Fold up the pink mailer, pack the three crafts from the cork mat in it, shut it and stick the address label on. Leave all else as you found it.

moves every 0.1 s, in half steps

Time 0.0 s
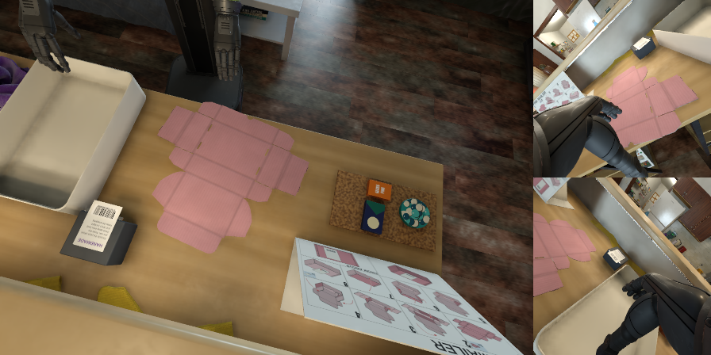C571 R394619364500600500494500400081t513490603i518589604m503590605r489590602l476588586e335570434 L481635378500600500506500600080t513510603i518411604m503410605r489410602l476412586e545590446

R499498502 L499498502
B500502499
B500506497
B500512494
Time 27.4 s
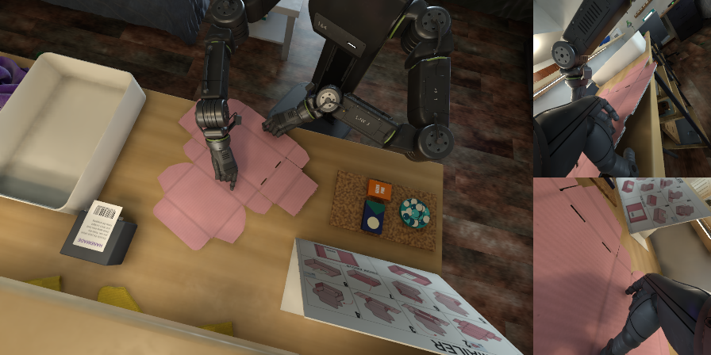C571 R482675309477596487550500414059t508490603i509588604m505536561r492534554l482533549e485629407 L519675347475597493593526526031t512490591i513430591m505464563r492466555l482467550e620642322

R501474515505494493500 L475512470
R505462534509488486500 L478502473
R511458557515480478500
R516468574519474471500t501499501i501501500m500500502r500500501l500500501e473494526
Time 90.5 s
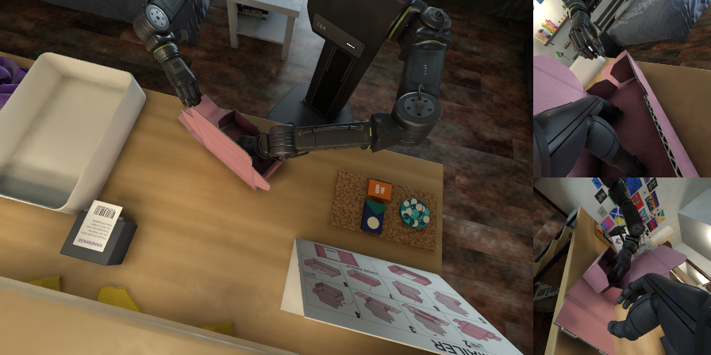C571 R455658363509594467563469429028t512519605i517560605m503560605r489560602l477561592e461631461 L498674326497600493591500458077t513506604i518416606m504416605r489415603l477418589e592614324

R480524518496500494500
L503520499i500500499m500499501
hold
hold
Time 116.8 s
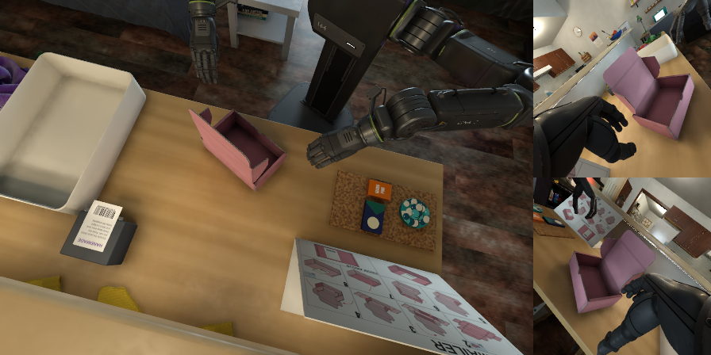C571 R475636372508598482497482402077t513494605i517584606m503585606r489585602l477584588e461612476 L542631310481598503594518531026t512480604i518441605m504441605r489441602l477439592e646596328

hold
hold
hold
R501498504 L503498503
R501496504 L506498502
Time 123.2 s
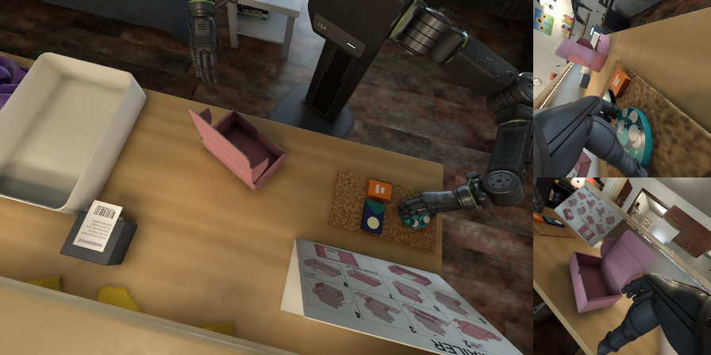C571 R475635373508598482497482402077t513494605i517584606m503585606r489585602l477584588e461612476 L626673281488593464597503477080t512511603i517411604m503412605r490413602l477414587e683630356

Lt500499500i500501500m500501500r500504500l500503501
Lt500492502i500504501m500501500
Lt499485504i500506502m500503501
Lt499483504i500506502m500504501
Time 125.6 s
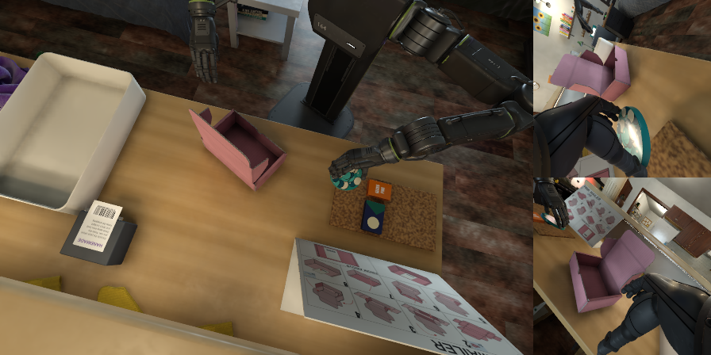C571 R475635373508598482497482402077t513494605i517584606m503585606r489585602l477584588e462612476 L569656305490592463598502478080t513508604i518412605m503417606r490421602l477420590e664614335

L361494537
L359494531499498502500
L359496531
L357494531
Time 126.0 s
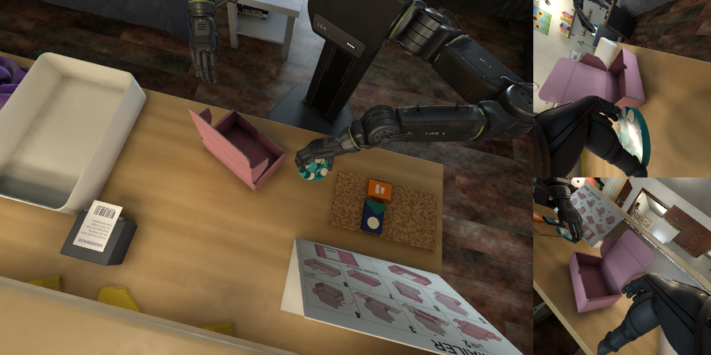C571 R475635373508598482497482402077t513494605i517584606m503585606r489585602l477584588e462612476 L542655312490593464598503479080t513508604i518412605m503417606r490421602l477420590e643604325

L359494531e353466476
L357494531
L359494529
L369496527
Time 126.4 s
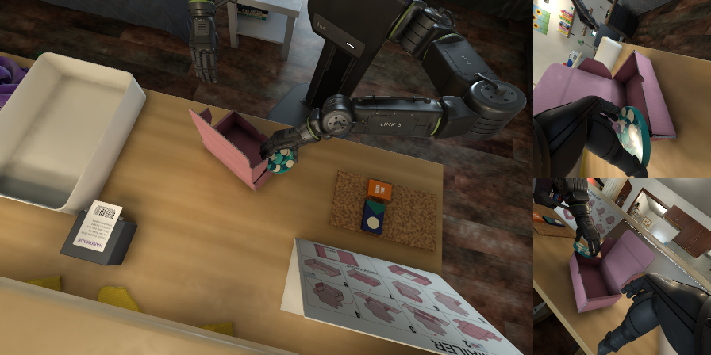C571 R475635373508598482497482402077t513494605i517584606m503585606r489585602l477584588e462612476 L518655317490593464598503479080t513508604i518412605m503417606r490421602l477420590e618599322

L387496523
L426496516
R504498501 L463496508
Le485492505
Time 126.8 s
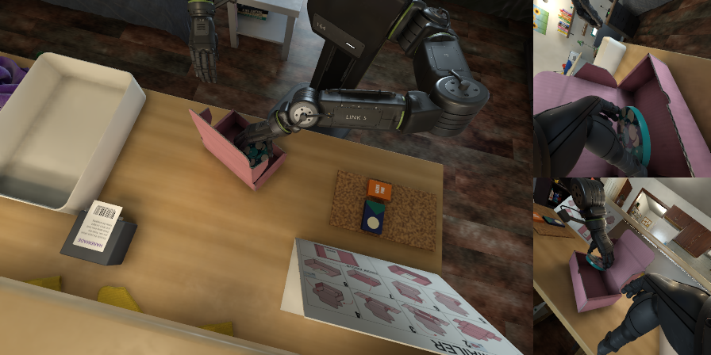C571 R475636373508598482497482402077t513494605i517584606m503585606r489585602l477584588e462612476 L503655321490593464598503479080t513508604i518412605m503417606r490421602l477420590e603600323

hold
hold
L502500501
L502504501i498513503
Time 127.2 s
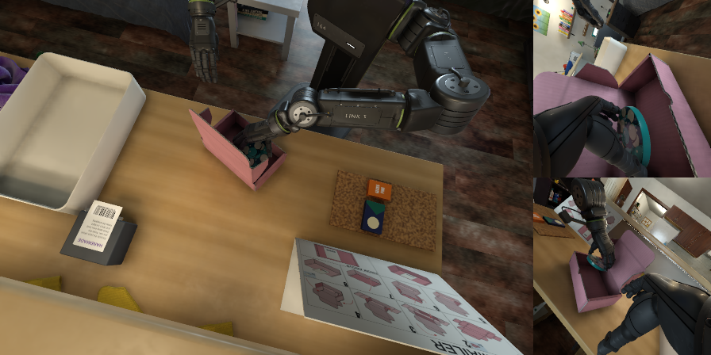C571 R475635373508598482497482402077t513494605i517584606m503585606r489585602l477584588e462612476 L502654321489593464598503479080t513508604i518412605m503417606r490421602l477420590e603598324

L504522501
L504544501
L504562501
L504568501
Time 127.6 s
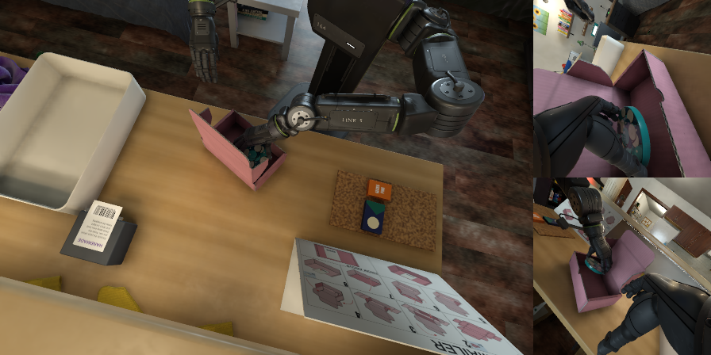C571 R475635373508598482497482402077t513494605i517584606m503585606r489585602l477584588e462612476 L503659321489593464598503479080t513508604i518412605m503417606r490421602l477420590e602602323

L504566501
L504560501500498500500
L502548501
L502536501t501488503i499510503m501502500
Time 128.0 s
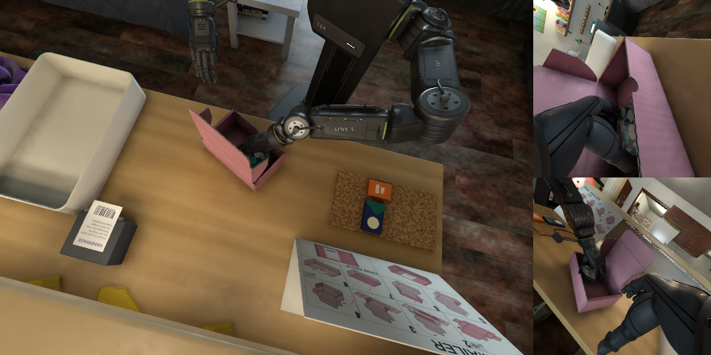C571 R475635373508598482497482402077t513494605i517584606m503585606r489585602l477584588e462612476 L503671321490593464598503480080t513508604i518412605m503417606r490421602l477420590e601608322

L502520501t500496501i499503501m500501500
Lt500501500i500499500m500499500r500499500
Lt500501500i500499500r500498500l500499499
Lt500501500i500498500m501498501r500497500l500498499
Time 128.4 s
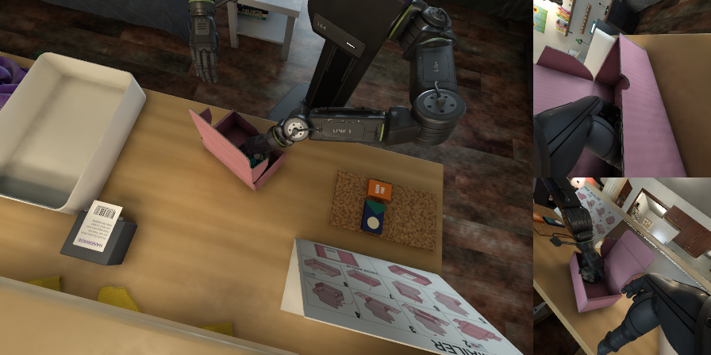C571 R475635373508598482497482402077t513494605i517584606m503585606r489585602l477584588e462612476 L503673321489592464598504480080t513510604i518411604m502417605r490421602l477420590e600609322

Lt500502500i500498499m501497501r500497500l500497499
Lt500505498i500495497m501491499r500493500l500495498
Lt500506497i500490494m502486497r500487497l501493496
Li500489493m502484496r500488497l501494496
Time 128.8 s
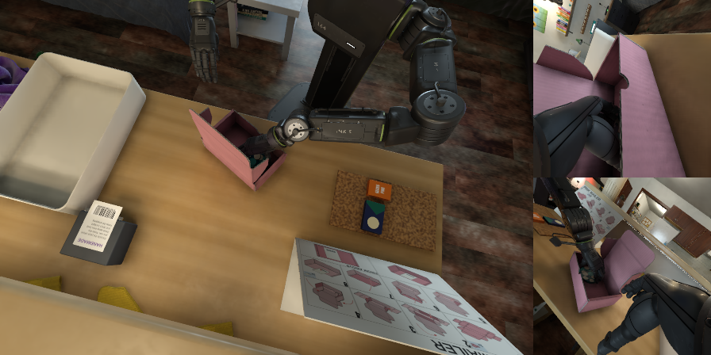C571 R475636373508598482497482402077t513494605i517584606m503585606r489585602l477584588e462612476 L503674321489593464598504480080t513514602i517408603m503409604r490412602l477415587e600610322

Li500492495m501492497l500495497
Li500498498m500500499
Li500501500m500503501
Ll499497498
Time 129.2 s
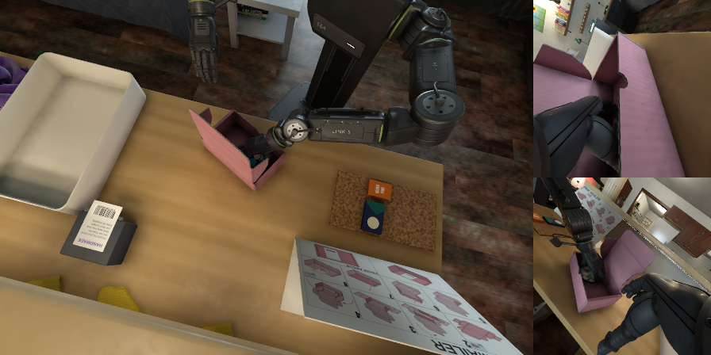C571 R475635373508598482497482402077t513494605i517584606m503585606r489585602l477584588e462612476 L503674321490593464598503480080t513515601i517405602m504403602r490405599l477410584e600609322

Ll500497498
Ll500497498
hold
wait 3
L504500499
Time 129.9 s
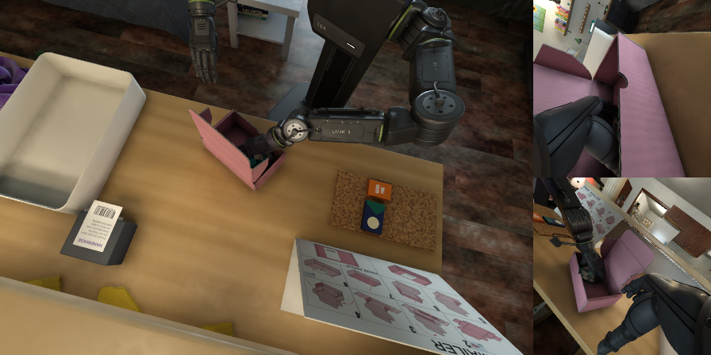C571 R475635373508598482497482402077t513494605i517584606m503585606r489585602l477584588e462612476 L503674321490593464598503480080t512516600i517407602m504404603r490405599l477407582e600609322

hold
hold
hold
hold
L502472501
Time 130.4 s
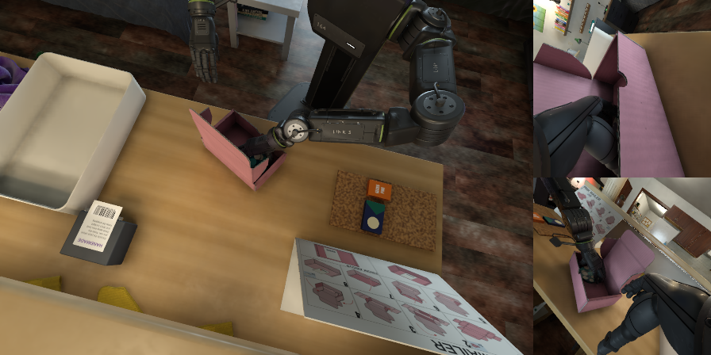C571 R475635373508598482497482402077t513494605i517584606m503585606r489585602l477584588e462612476 L503674320490593464598503480080t512516600i517407602m504404603r490405599l477407582e600609322

L502442501e502464505
L504408501e510446508
L515394499t500497502i501506502m500504502r500502501l500506504e523440508
L550416491500502500500t500494503i501508503m500506503r500505503l500508505
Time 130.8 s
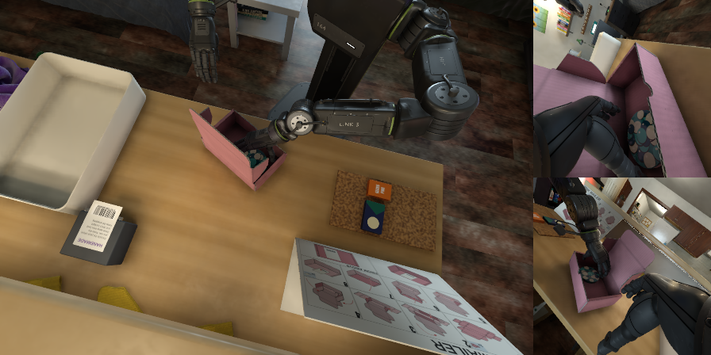C571 R475636373508598482497482402077t513494605i517584606m503585606r489585602l477584588e462612476 L504662320489593464598503480080t512516601i517409603m504405603r490405599l477408583e603602323

L590450482t500494503i500506502m500506502
L620482476t500493502m500506501r500505502
L632496472500502500500m500505500r500505500l500500501
L633502468t500496501m500501500r500505500l500501501e630516505
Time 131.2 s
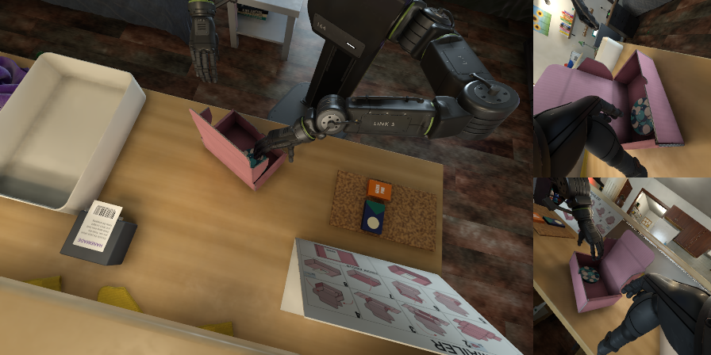C571 R475636373509598482497482402077t513494605i517584606m503585606r489585602l477584588e462612476 L517655317489592464598504479080t513508604i517418606m504412605r490411602l477415587e621600322

L631504463501502498500t500499501m500502500e627520514
L627504455501504498500r500501500e622526521
L624506447e616534527
L622504440502504501500e607538533
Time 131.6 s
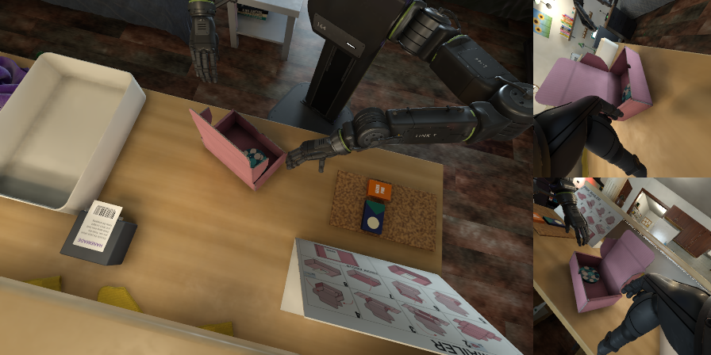C571 R475635373508598482497482402077t513494605i517584606m503585606r489585602l477584588e462612476 L542656309488592464597504477078t513507604i517418606m504415605r490415602l477416588e643604325

L621506438
L621504438500502500500
L621504438501502498500
L621504438501504498500
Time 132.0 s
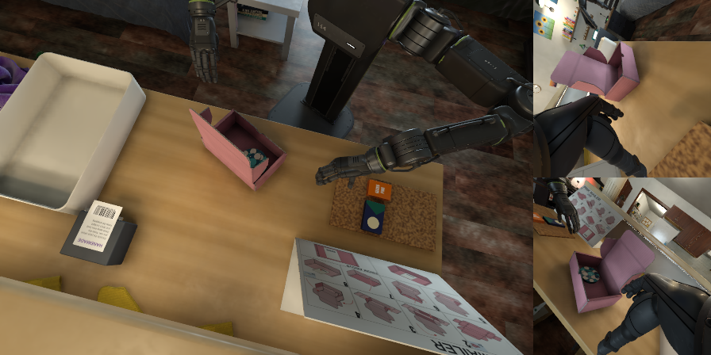C571 R475635373508598482497482402077t513494605i517584606m503585606r489585602l477584588e462612476 L562657298487592464597504475078t513507604i517418606m504415605r490415602l477416588e659612331

L620504435
L620504435500504500500
L619504437
L610504444
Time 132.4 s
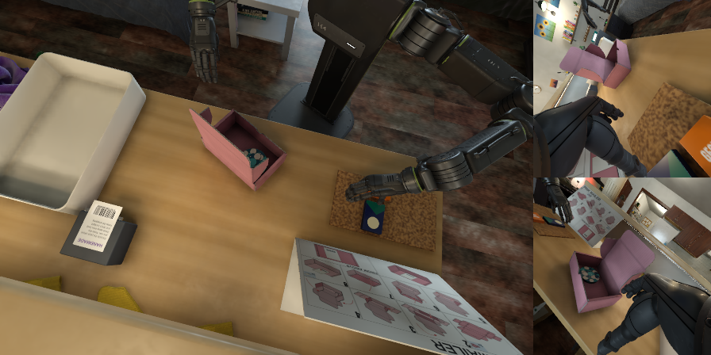C571 R475635373508598482497482402077t513494605i517584606m503585606r489585602l477584588e462612476 L580657288486593465596505473078t513507604i517418606m504415605r490415602l477416588e669617338

L594504451498502499500
L563502468
hold
L510500497501500498500
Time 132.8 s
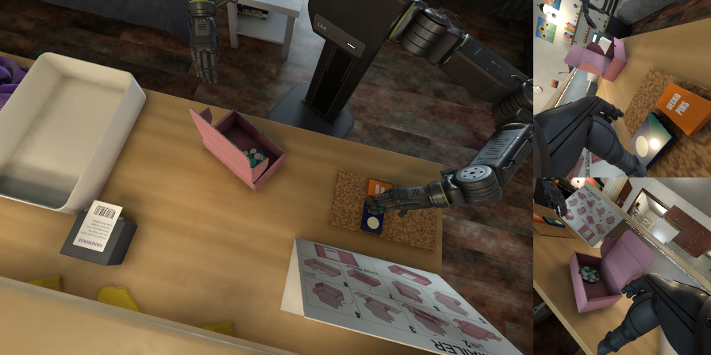C571 R475635373508598482497482402077t513494605i517584606m503585606r489585602l477584588e462612476 L595658280485592465596505472078t513507604i517418606m504415605r490415602l477416588e672619341

hold
hold
L498516499
L495534496
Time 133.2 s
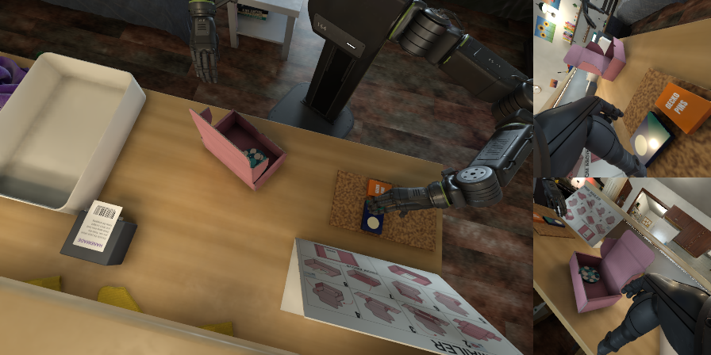C571 R475635373508598482497482402077t513494605i517584606m503585606r489585602l477584588e462612476 L595658280485593465596504472078t513507604i517418606m504415605r490415602l477416588e672619341

L493550495
L493554495t500497500m500503500r500502500l500501501
L493554495t500497501i500496499m500501500
L493552495t500492502i500499500m500502501
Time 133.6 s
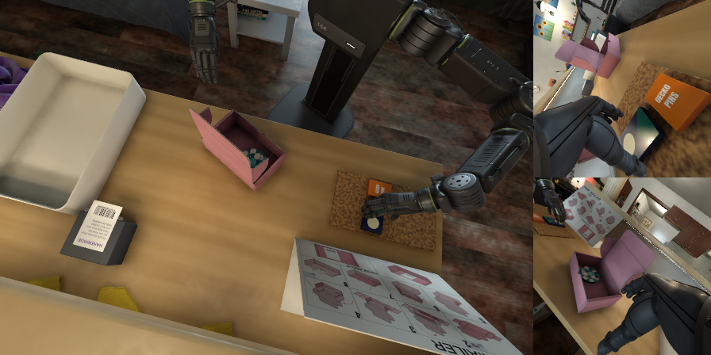C571 R475635373508598482497482402077t513494605i517584606m503585606r489585602l477584588e462612476 L593667279485593465596504472075t513504605i517417606m504416605r490416602l477417588e671619340

L497536497t500499500i500500499m500501500
Lt500497500i500499500m500502500
L499504502t500493501i500501501m500503500
Lt500502499i500500499r500503500
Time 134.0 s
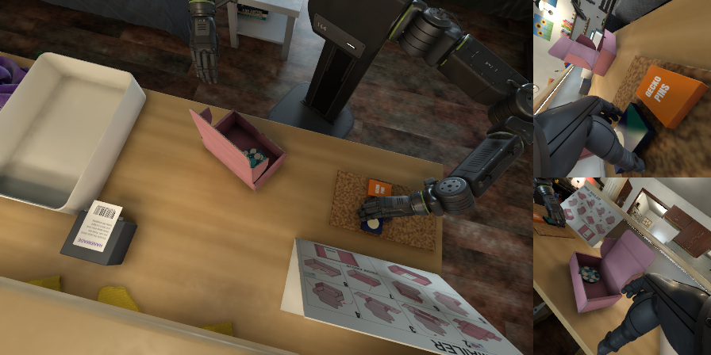C571 R475635373508598482497482402077t513494605i517584606m503585606r489585602l477584588e462612476 L593672278486593465596504472071t513501605i517416606m504418605r490417602l477417588e670620339

Lt500500499i500503500m499505500r500505500l500502501
Li500503500r500505500
Lt500499499i500504500m500505500r500505500l500502501
Lt500497500m500505500r500505500l500503501
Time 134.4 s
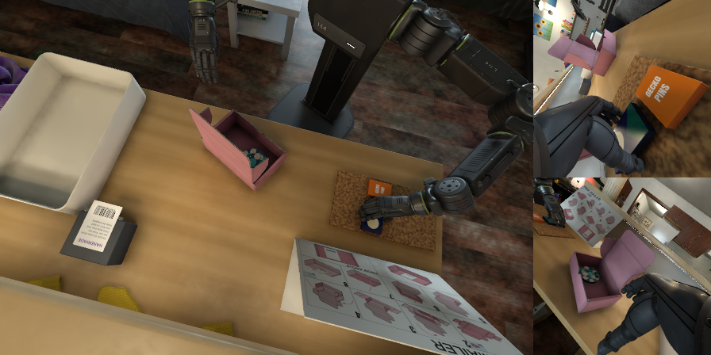C571 R475635373508598482497482402077t513494605i517584606m503585606r489585602l477584588e462612476 L593672278486593465596504472065t512500605i517420606m503423605r490422602l476419589e669620339

Lt500496500i500503500m500505500r500505500l500503501
Lt500495500i500503500m500505500r500505500
Li500503500m500505500r500505500l500506502
Lt501500500i501503500m500501500r500505500l500509501
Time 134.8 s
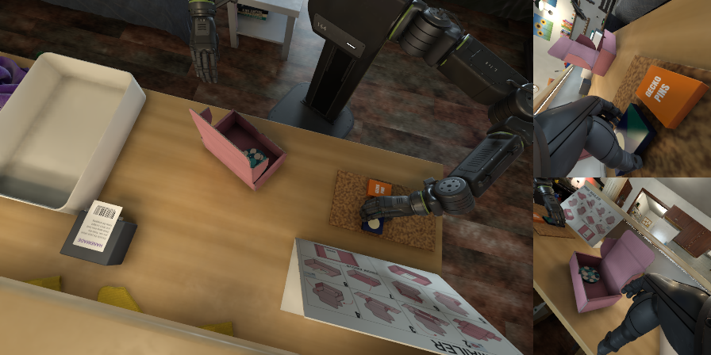C571 R475635373508598482497482402077t513494605i517584606m503585606r489585602l477584588e462612476 L593672278486593465596504472057t512497604i517424606m503428606r490429602l476423591e669620339

Li501503500r500505500
Lt500501500i500503500r500505500l500505500
Li500504500r500505500l500506500
Lr500505500l500506500
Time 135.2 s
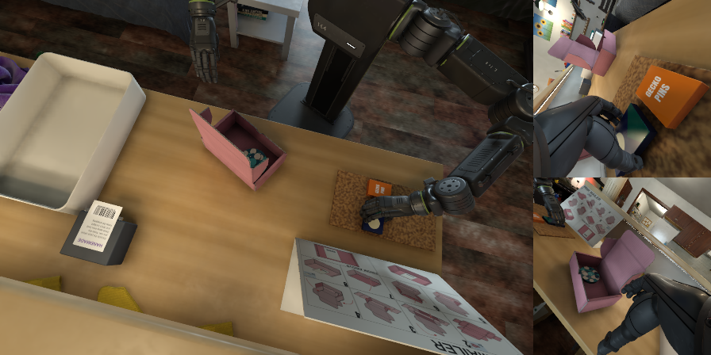C571 R475635373508598482497482402077t513494605i517584606m503585606r489585602l477584588e462612476 L593672278486593465596504472057t513498604i518428606m503428606r490434602l477432592e669620339

Li500504500r500502500l500506500
Li500504500r500499500l500506500
Li500501500l500506500
Lt500493501i500501500m500502500r500499500l500494500
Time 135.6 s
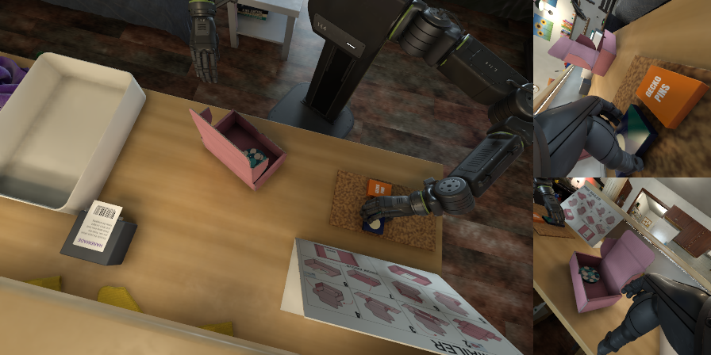C571 R475635373508598482497482402077t513494605i517584606m503585606r489585602l477584588e462612476 L593672278485593465596504472057t512499604i518431606m503428606r490435602l476439592e669620339

Lt501486500i500504499m500503499r500501500
Lt501482499i500507499m500504499r500502500
Lt501484499i500508499m500504499
Lt501485499i499510499m500506499l501501500
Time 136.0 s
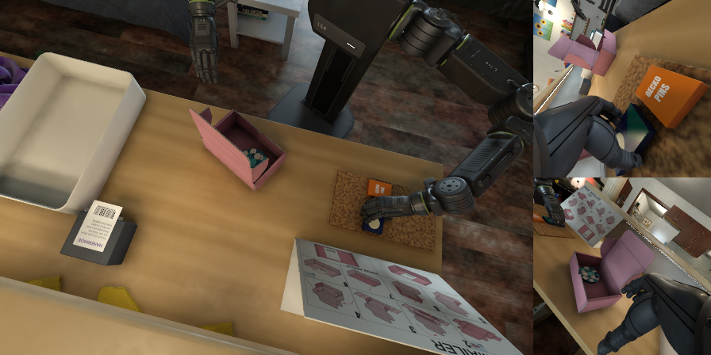C571 R475635373508598482497482402077t513494605i517584606m503585606r489585602l477584588e462612476 L593672278486593465596504472052t513495605i518430605m503429605r490434602l476433592e669620339

Lr500503499
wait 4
L499498502
hold
hold
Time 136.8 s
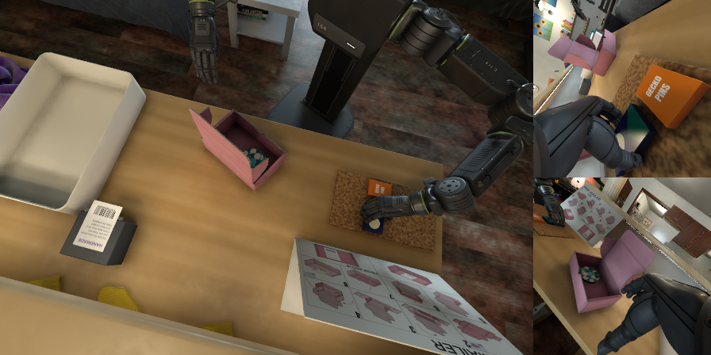C571 R475635373508598482497482402077t513494605i517584606m503585606r489585602l477584588e462612476 L593672278486593465596504472051t513495605i517431605m503431605r489435602l477434592e669620339

L501472504
L497448509
L475436521500502500500
L450444533500506500500t499485499i500509500r500502500
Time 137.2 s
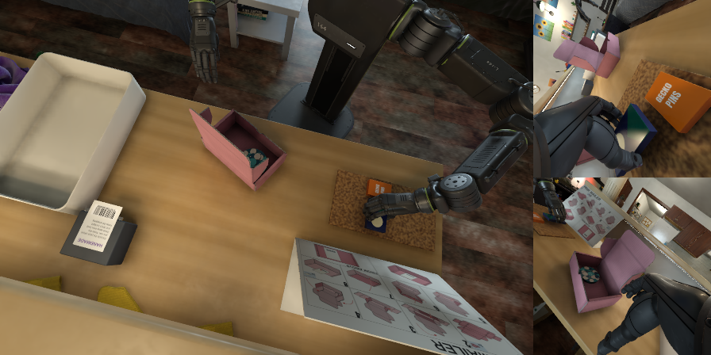C571 R475635373508598482497482402077t513494605i517584606m503585606r489585602l477584588e462612476 L592666279485593465596504472051t513495605i517431605m503431605r489435602l477434592e670619339

Re503500499 L419460547500508500500e474476478
L398474557500510500500
L390480562500512500500
L387484565500514500500
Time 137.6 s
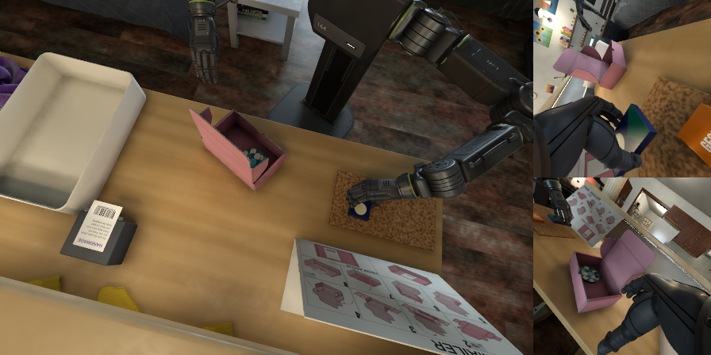C571 R475635373508598482497482402077t513494605i517584606m503585606r489585602l477584588e462612476 L576661288484593466594504466051t512495604i517431606m503431605r489435602l477434592e665615335

L385484564500514500500
L385484564500512500500
L385484564501512503500
L385484564501512503500e415462465
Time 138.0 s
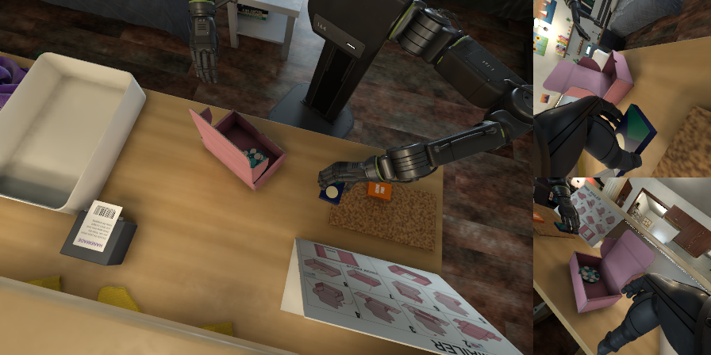C571 R475635373508598482497482402077t513494605i517584606m503585606r489585602l477584588e462612476 L556658299482593467591503459051t512495604i517431606m503431605r489435602l477434592e653610328

L384484566501514503500
L385484564499512502500
L385484564499512502500
L385486564499512502500e392470482
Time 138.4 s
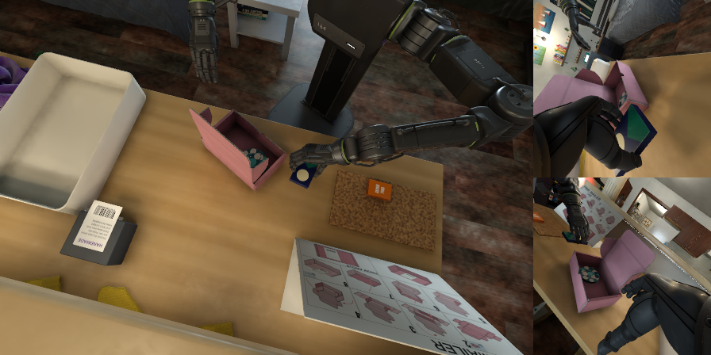C571 R475635373508598482497482402077t513494605i517584606m503585606r489585602l477584588e462612476 L536656310479593469588504453051t512495604i517431606m503431605r489435602l477434592e637604323

L385486564500514500500e390472487
L385488564500516500500e383478493
L387492565499518502500e384490498
L387496565499518502500e383498504
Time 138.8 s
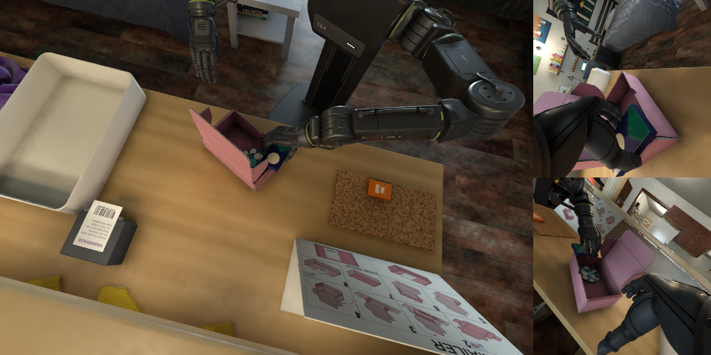C571 R475636373508598482497482402077t513494605i517584606m503585606r489585602l477584588e462612476 L516654321477593471584503445051t512495604i517431606m503431605r489435602l477434592e618599322

L387498565499518502500e383504511
L387498563499518502500e383512517
L395498560501516503500e392518520
L411498551501514503500e407520521
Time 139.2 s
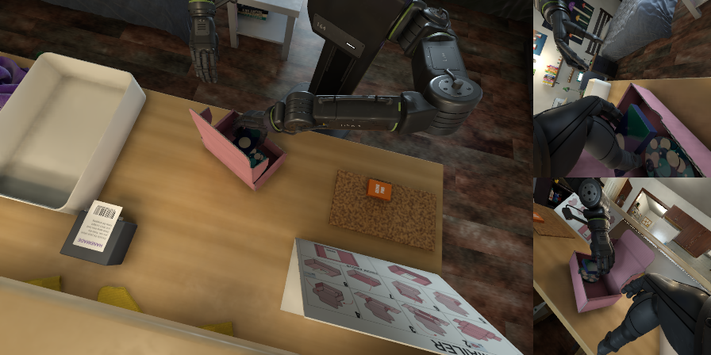C571 R475636373508598482497482402077t513494605i517584606m503585606r489585602l477584588e462612476 L497654332474593474577504437051t512495604i517431606m503431605r489435602l477434592e598600324

L443498534499510502500
L473498516
L494498504499502502500
hold
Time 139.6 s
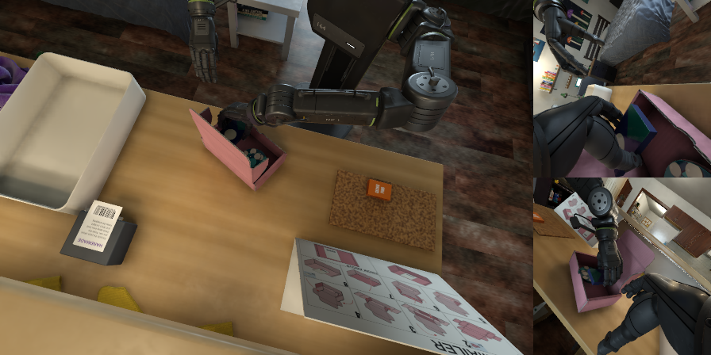C571 R475636373508598482497482402077t513494605i517584606m503585606r489585602l477584588e462612476 L489654336473593475574504433051t512495604i517431606m503431605r489435602l477434592e590602327

hold
Lt499485499m500504500
hold
L504498499
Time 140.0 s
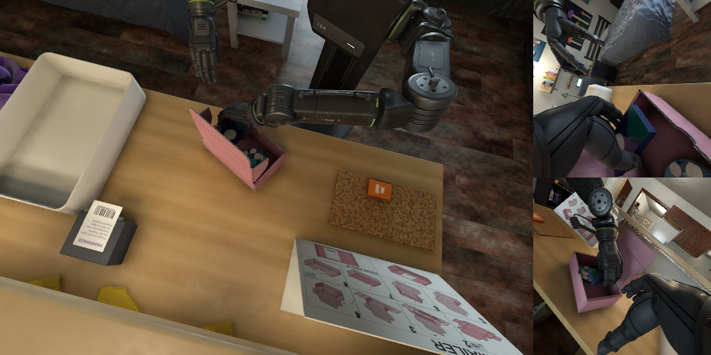C571 R475636373508598482497482402077t513494605i517584606m503585606r489585602l477584588e462612476 L489654336472593475574504433051t512495604i517431606m503430605r489435602l477434592e591602326

L505498498
hold
hold
hold
L497522501
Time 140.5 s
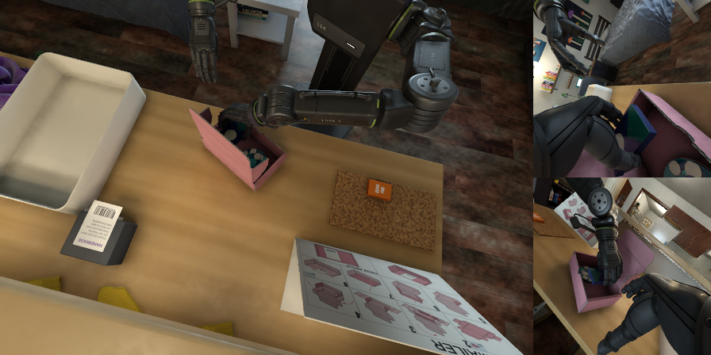C571 R475636373508598482497482402077t513494605i517584606m503585606r489585602l477584588e462612476 L489654336472593475574504433051t511495604i517431606m503430605r489435602l477434592e591602326

L493544502
L489564502
L487568502
L489566502t501485499e480538503
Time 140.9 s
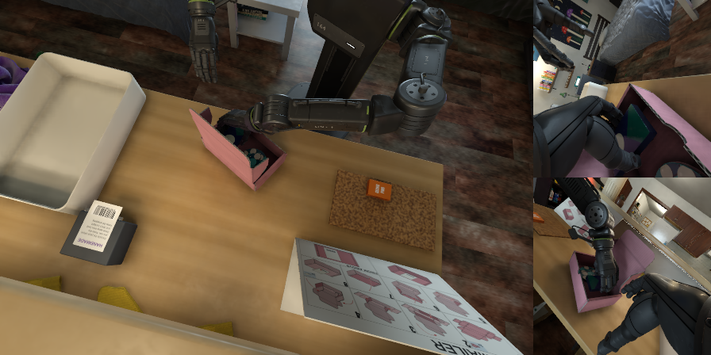C571 R475636373508598482497482402077t513494605i517584606m503585606r489585602l477584588e462612476 L488661336472593475574504433051t511495604i517431606m503430605r489435602l477434592e588607326

L490560503499500502500e482532504
L495548502
L499536504t501489500i500507500m500503500
L502520501t500496500i500502500m500501500r500501500
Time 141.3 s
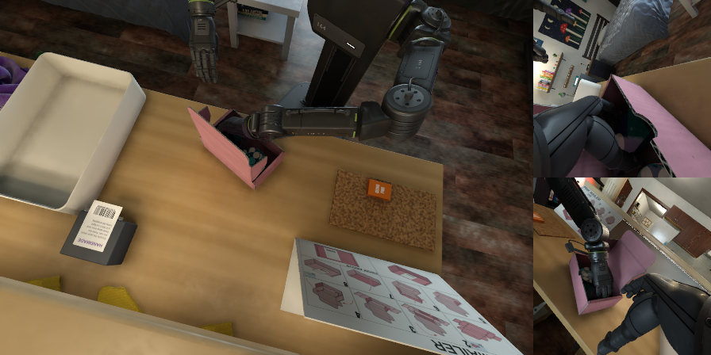C571 R475635373508598482497482402077t513494605i517584606m503585606r489585602l477584588e462612476 L486672336472593475574505433052t512495604i517431606m503430605r489435602l477434592e586612327

Lt500501500i500499500m500499500r500499500l500499500
Lt499501500i500499500m500499500r500498500l500498500
Lt500501500i500498500m500498500r500497500l500497500
L502498501t500502500i500498500m500497500r500497500l500497500
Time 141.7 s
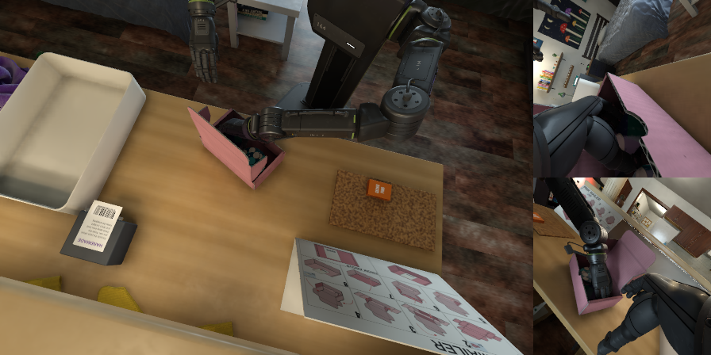C571 R475636373508598482497482402077t513494605i517584606m503585606r489585602l477584588e462612476 L486674336472593475574505433056t512498604i517429606m503429606r489433602l477432592e586613327

Lt500505500i500493500m500492500r500493500l500494500
Lt500506500m500491500r500489500l500491499
Lt500503500m501492499r500490500
Lm501495499
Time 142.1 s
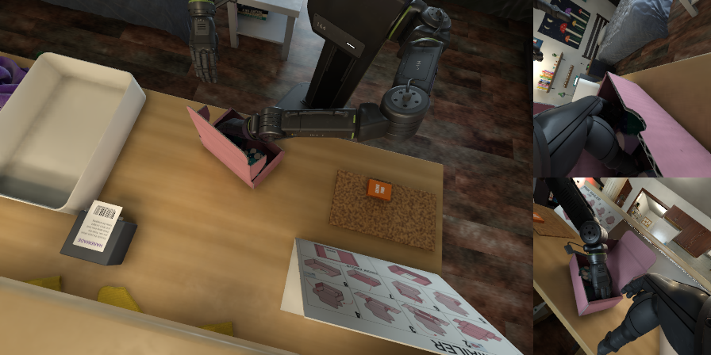C571 R475636373508598482497482402077t513494605i517584606m503585606r489585602l477584588e462612476 L486673336472593475574505433067t512502604i517423606m503422606r489425602l477424591e586613327

Lm501497499l500497499
Lt501499500
hold
Lm500500499
Lt500499500m500501500
Lm500501500
L504494501t500499500m500501501
